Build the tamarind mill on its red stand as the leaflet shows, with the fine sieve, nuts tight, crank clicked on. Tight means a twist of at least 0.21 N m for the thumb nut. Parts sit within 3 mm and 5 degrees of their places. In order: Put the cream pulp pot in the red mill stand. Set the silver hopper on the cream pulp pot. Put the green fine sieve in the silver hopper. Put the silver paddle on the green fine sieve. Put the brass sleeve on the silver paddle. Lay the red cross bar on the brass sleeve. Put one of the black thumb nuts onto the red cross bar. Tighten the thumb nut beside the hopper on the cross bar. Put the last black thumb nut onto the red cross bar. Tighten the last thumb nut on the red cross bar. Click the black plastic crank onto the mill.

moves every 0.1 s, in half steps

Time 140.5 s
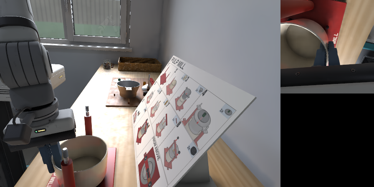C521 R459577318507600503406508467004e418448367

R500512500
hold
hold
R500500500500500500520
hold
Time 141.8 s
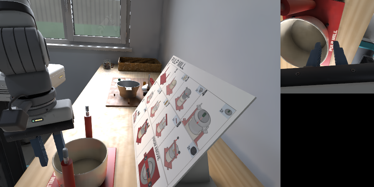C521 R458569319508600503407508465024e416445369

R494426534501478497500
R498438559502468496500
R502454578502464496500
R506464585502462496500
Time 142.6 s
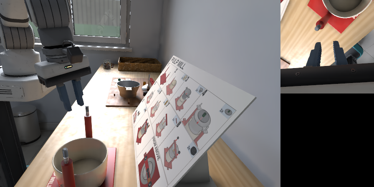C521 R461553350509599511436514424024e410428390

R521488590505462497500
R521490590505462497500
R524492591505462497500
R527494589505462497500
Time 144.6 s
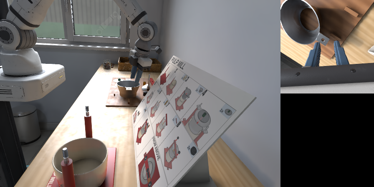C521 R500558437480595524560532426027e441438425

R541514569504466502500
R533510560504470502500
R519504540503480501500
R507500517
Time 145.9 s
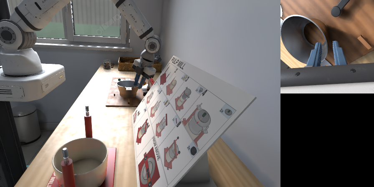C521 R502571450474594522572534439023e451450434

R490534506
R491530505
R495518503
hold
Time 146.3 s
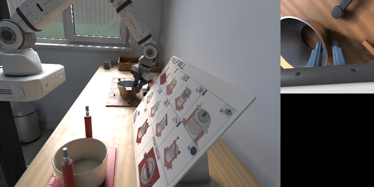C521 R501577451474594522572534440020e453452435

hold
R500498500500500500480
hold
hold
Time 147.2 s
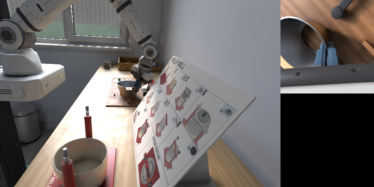C521 R501577451474594522572534439002e453452435

R498456501
R497444499
R499448498
R502468499
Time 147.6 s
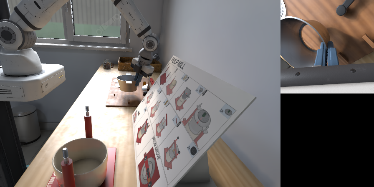C521 R501568451474594522572533439002e449447435

R500486500
hold
hold
R491496477
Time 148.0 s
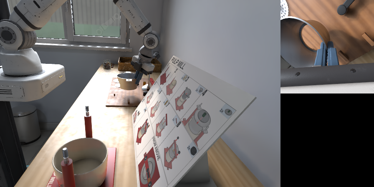C521 R501566451474594522572534439002e448446434

R482492450
R471486424
R462482409
R458480402
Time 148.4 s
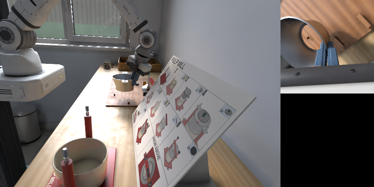C521 R495564437475594522572534439002e444442427

R457480400
R457480400
R455480401
R454480402
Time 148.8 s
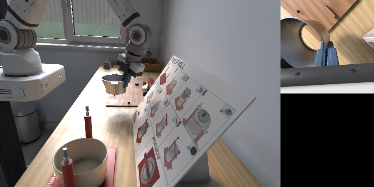C521 R486560416474594522572534440002e438437416

R455478401
R452478400
R454478399
R454480402
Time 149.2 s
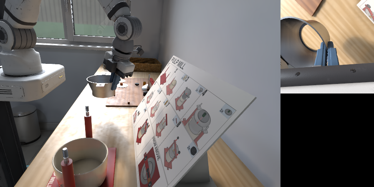C521 R477555395474594522572534439002e431433407

R455480401
R457482400
R459482399
R460484398
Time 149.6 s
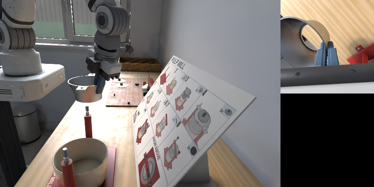C521 R468552377474594522572534440002e425432398

R462484397
R467486397
R472486394
R480490391
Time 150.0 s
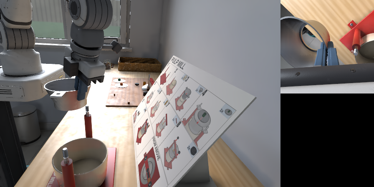C521 R460549352474594522572534440002e421435388

R489492391
R503496391
R519498395
R543500405
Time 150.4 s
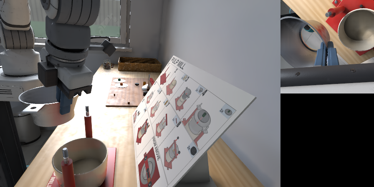C521 R459548332474594522572534440002e422444376

R558502417
R560502444
R551502468
R532498488
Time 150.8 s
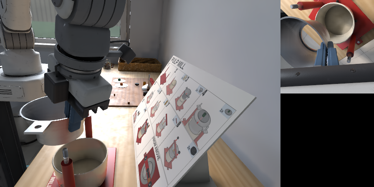C521 R471548317473594522572535439002e429457368

R512498497
hold
hold
hold
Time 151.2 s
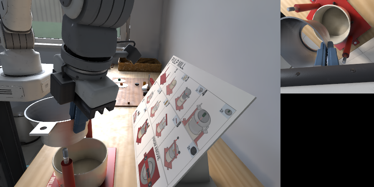C521 R473548316474594522572534439002e430458368

R519508496
R534516491
R542526492
R535530493
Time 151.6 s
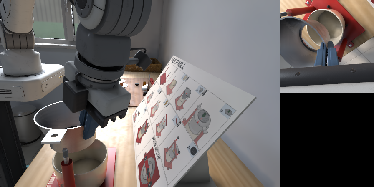C521 R479552315473594522572534439002e434464366

R520526498
R506520499
R500514500
R498516501
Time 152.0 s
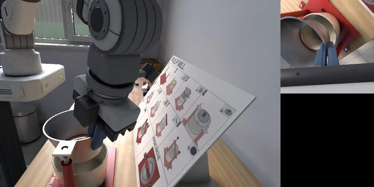C521 R481557314474594522572534439002e436469365

R500516500
R500516500
R501510497
hold
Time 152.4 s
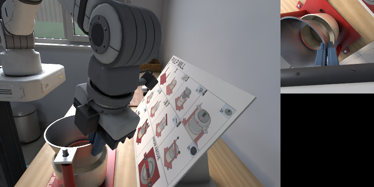C521 R481560314474594522572534439002e436471364

R502500499
R503500501
R502500503
R499500505
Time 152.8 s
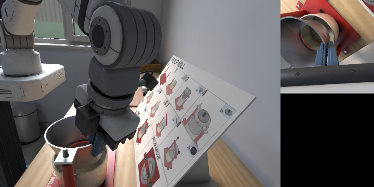C521 R481560315474594522572534439002e437471364

R497498502
R495498496
R497498495
R501500495
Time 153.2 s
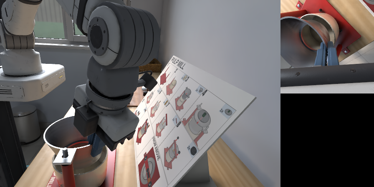C521 R481560314474594522572534439002e436470364

R502502499
R500504500
R500510500
R500512500
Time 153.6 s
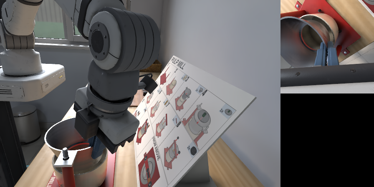C521 R481562314474594522572534439002e437471364

R500508500
R500502500
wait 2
R500500500500500500522
hold
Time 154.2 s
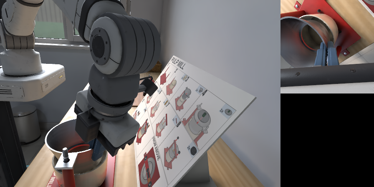C521 R481563314473594522572534439002e437472364

hold
hold
hold
hold
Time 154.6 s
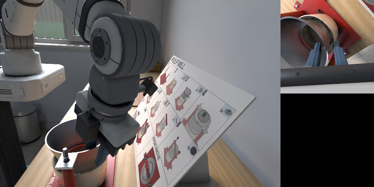C521 R481563314474594522572534439024e437472364

R503486498
R509462492
R516440500499500498500
R518430519499502498500
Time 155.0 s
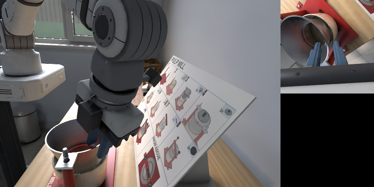C521 R483556314474594522572534439024e437471364

R513438553498502497500
R506460585496504498500
R500480607496504498503
R498494615498504497500
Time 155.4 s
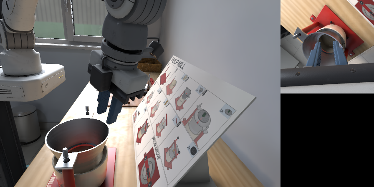C521 R485547329476595520571531437024e435455375

R496500614498504497500
R493502613497506495500
R493504613497506495500
R493506613498504497500
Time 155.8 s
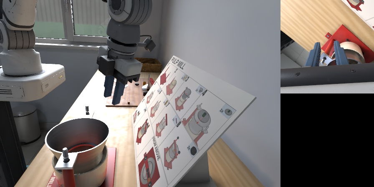C521 R484547353481596518570527434027e431441389

R493508613496504498500
R493510613496504498500
R493510613498504497503
R492512612498504497500
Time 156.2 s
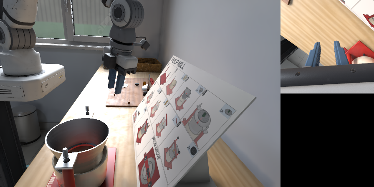C521 R483550377483597516569523431028e428433401

R492514612498506497500
R492514612498506497500
R491514610498504497500
R491514610498504497500
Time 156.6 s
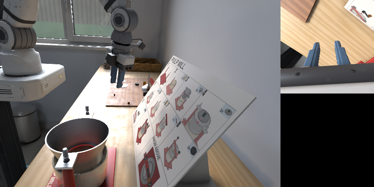C521 R481553401486598514567520428030e426429413

R492514612498504497500
R490516613496504498503
R492516612495504496500
R491516610497504495500
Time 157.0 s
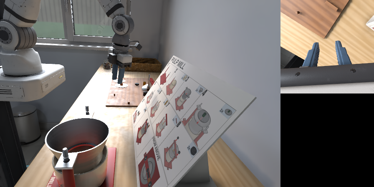C521 R480556424489599511565516426033e425427424

R491516610498504497500
R491518610498504497500
R491518610498504497500
R489518611498504497503
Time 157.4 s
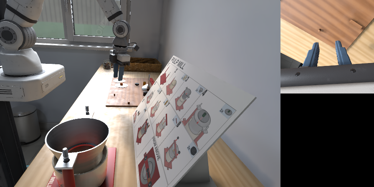C521 R478560448492599509563512423033e425427436

R489518611496504498500
R492520612496504498500
R492520612498504497500
R491520610498506497500
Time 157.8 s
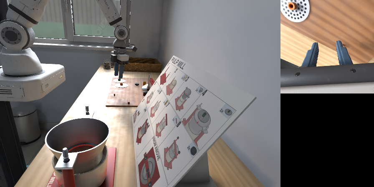C521 R476564471495600506561508421036e427430449

R491520610498506497500
R492520612496504498500
R491520610496504498503
R491520610498504497500
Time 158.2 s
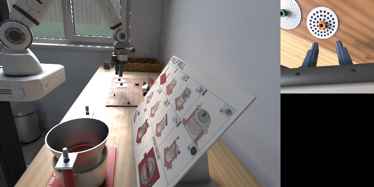C521 R474568495497600503558504419036e427435463

R490522608498504497500
R490522608496504498500
R490520597496504498500
R495514577
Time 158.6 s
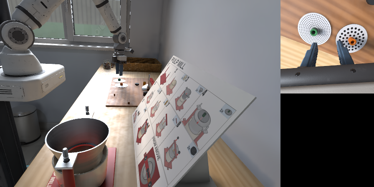C521 R471573517500600500556500417039e427442477

R496508549
hold
hold
hold
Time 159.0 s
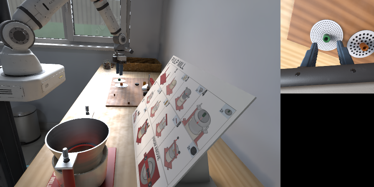C521 R471574523500600500555500417039e427444481

hold
R501514502
R502530503499500498495
R502540503
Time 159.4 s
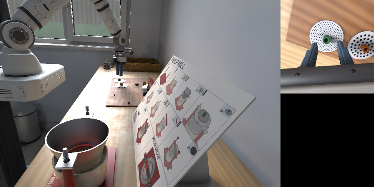C521 R471577524500600500555500417037e428446482

R500538504500500500494
R498532501
R500526500
R500516500
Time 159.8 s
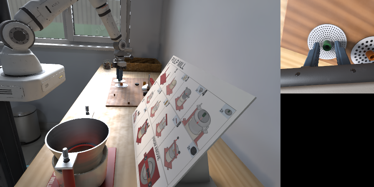C521 R471584524500600500555500417031e430451485

hold
hold
R500498500500500500469
hold
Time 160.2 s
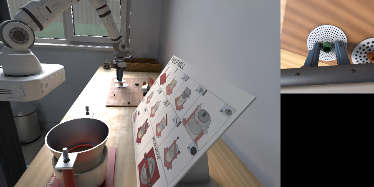C521 R471585524500600500555500417028e430451485

hold
hold
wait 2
R500496500
R500480500
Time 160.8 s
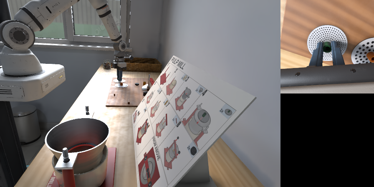C521 R471585524500600500555500417017e430451485

R499460498
R499450498
R499456498
R500474500
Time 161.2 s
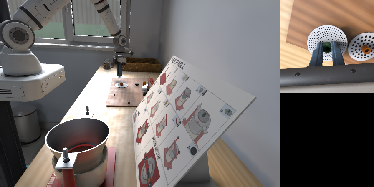C521 R471576524500600500555500417017e427446482

hold
hold
hold
R499492475
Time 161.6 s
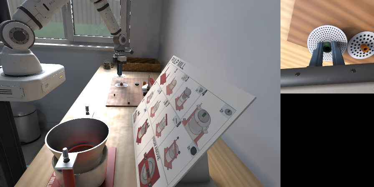C521 R471575524500600500555500417017e427445482

R500484444
R499478412
R501476395
R501474388
